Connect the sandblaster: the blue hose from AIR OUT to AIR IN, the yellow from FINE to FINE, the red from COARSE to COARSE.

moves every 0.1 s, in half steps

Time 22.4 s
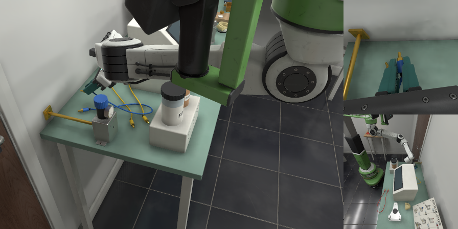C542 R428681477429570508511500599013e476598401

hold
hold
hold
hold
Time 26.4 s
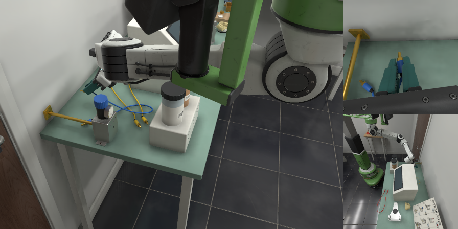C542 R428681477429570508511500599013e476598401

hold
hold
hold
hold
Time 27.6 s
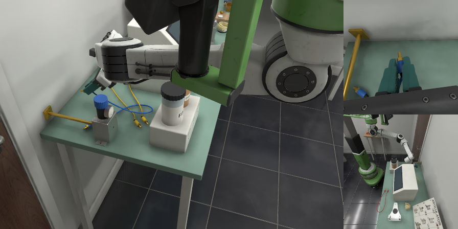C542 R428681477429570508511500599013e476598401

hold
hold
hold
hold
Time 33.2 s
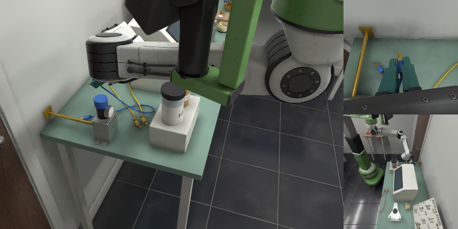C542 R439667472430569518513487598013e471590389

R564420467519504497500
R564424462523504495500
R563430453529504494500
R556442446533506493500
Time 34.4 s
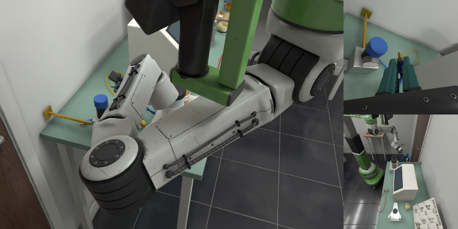C542 R466647437445546569517424563013e484598318

R522548441532506491500
R515568453525506494500
R509582466514504496500
R508590479508502497500
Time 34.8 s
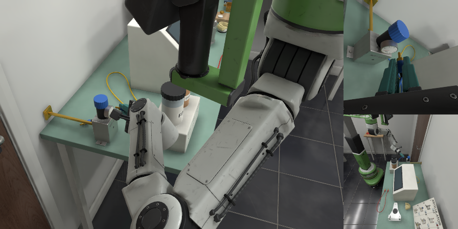C542 R469663428448536578515415550012e504612303

R505590485
R503578493503500498500
R503562501
R501552509
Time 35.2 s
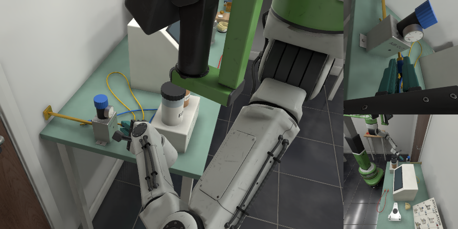C542 R469678427449535579514413548012e513625303

R501546516
R502542518
R502538518
R500524512
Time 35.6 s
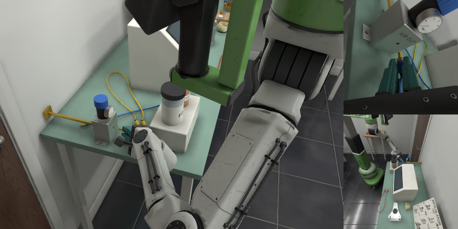C542 R469687431449535579514413548012e515632308

hold
hold
hold
hold
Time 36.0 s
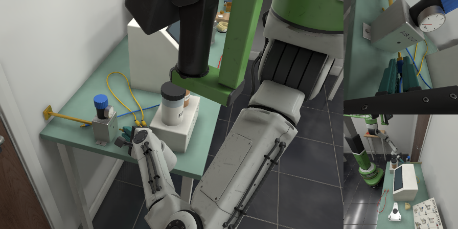C542 R469687431449535578514413548012e515633308

hold
hold
hold
hold
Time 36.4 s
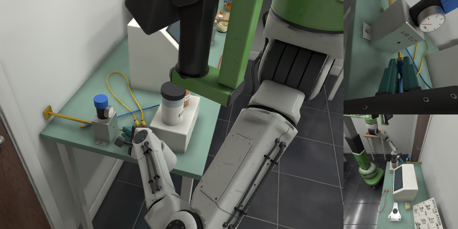C542 R469687431449535578514413548012e515633308

hold
hold
hold
hold
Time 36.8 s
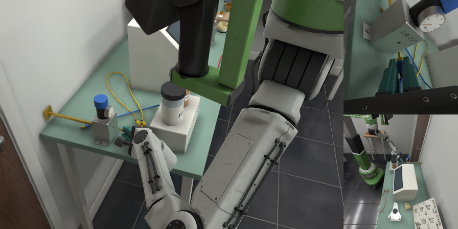C542 R469687431449535578514413548012e515633308

hold
hold
hold
hold
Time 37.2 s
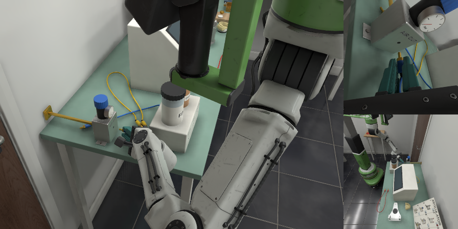C542 R469687431449535578514413548012e515633308

hold
hold
hold
hold
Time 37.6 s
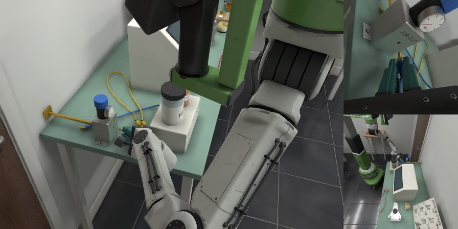C542 R469687431449535578514413548012e515633308

hold
hold
hold
hold
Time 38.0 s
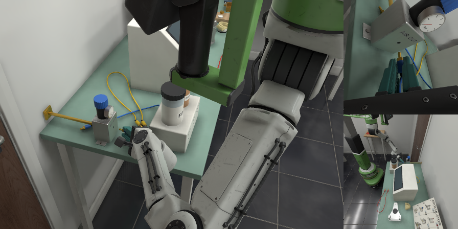C542 R469687431449535578514413548012e515633308

hold
hold
hold
hold
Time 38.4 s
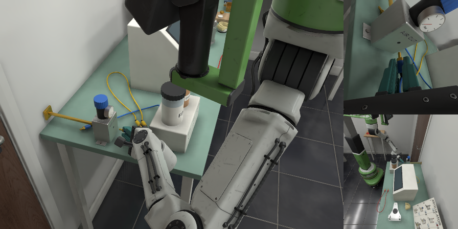C542 R469687431449535578514413548012e515633308

hold
hold
hold
hold
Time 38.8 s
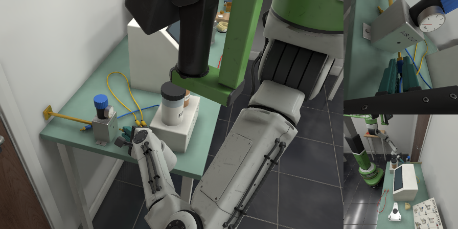C542 R469687431449535578514413548012e515633308

hold
hold
hold
hold
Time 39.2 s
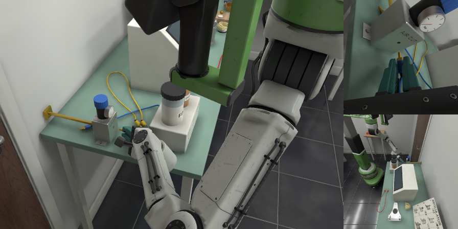C542 R469687431449535578514413548012e515633308

hold
hold
hold
hold
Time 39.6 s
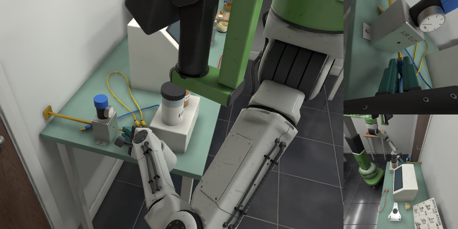C542 R469687431449535578514413548012e515633308

hold
hold
hold
hold
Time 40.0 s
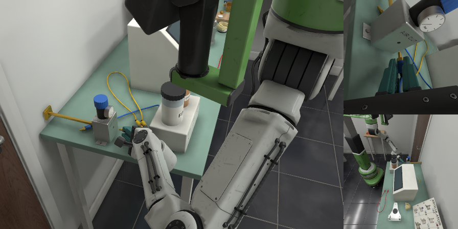C542 R469687431449535578514413548012e515633308

hold
hold
hold
hold
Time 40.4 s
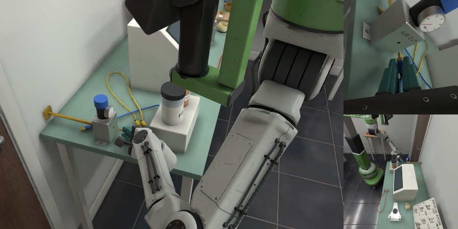C542 R469687431449535578514413548012e515633308

hold
hold
hold
hold
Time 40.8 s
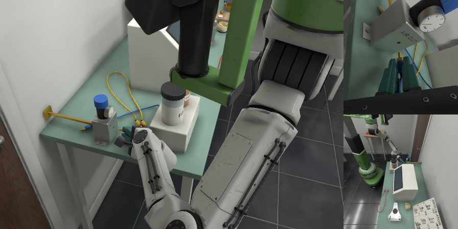C542 R469687431449535578514413548012e515633308

hold
hold
hold
hold
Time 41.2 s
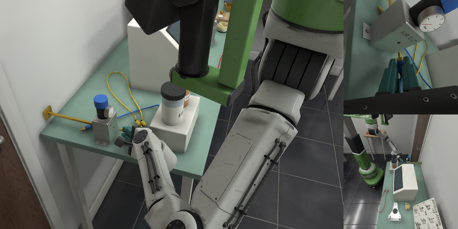C542 R469687431449535578514413548012e515633308

hold
R489498505500502500500
R476496508500504500500
R476496508
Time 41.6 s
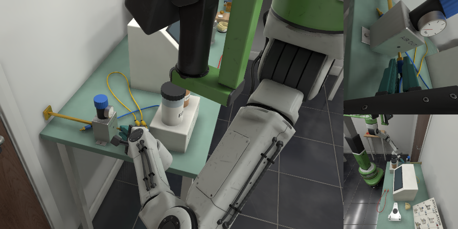C542 R466687432450535579515413548012e512631309

R483498506500502500500
R487498506
R488500503
R491500501
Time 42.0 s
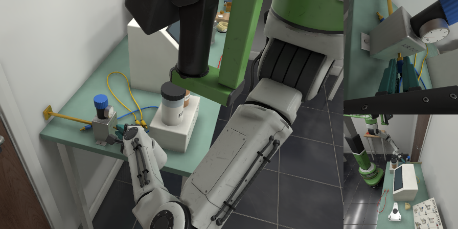C542 R463687433451535580515413548013e509630311

R494498502
R494498502
hold
hold
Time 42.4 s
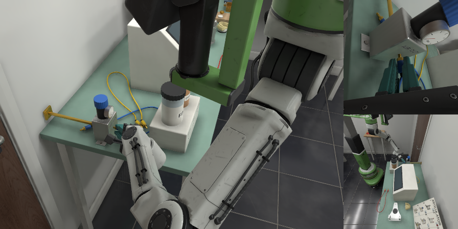C542 R463687433451535580515413548013e508629311

hold
R490498504
R483498506
R481498507
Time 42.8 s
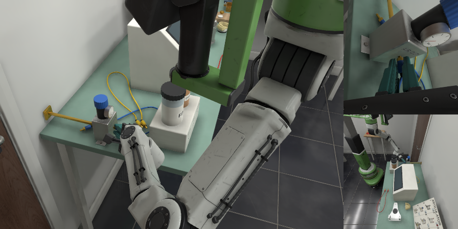C542 R462687433451536580515413548013e507629312

R478498507
hold
hold
R491498501
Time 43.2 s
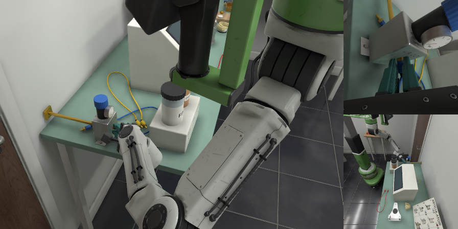C542 R461687433452536580515413548013e506628312

R497498499
R500498500
R503498498
R503498498
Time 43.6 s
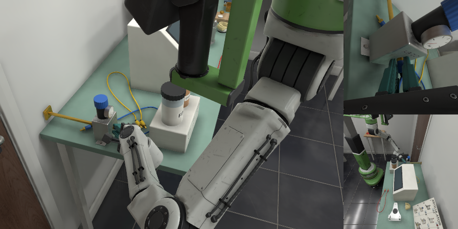C542 R461687433451535580515413548013e507629312

hold
hold
hold
hold
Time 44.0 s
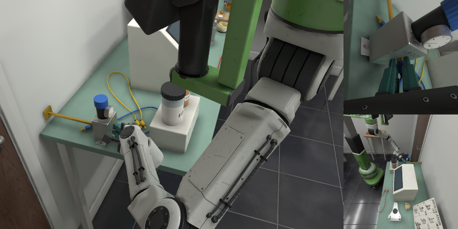C542 R461687433451535580515413548013e507629312

R503498498500500500515
R503498498500500500511
hold
hold
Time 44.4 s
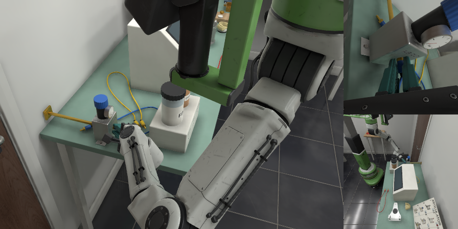C542 R461687433451535580515413548014e507629312

hold
hold
hold
hold
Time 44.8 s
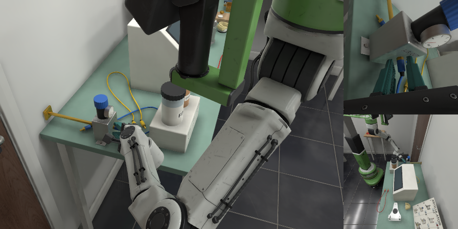C542 R461687433451535580515413548024e507629312

hold
hold
hold
hold
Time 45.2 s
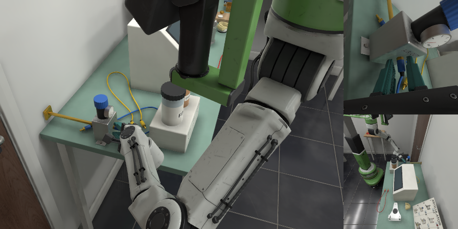C542 R461687433451535580515413548024e507629312

hold
hold
hold
hold
